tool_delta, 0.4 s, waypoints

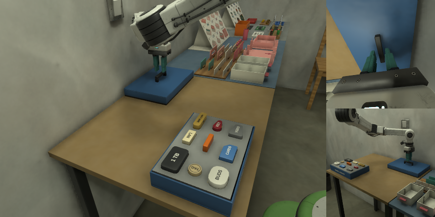R -31 397 1010, -1 100 0, -89 -1 46, 28. Base. Camera 488, -2 52 85, 100 5 0

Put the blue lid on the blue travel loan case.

R503499522 B500500500
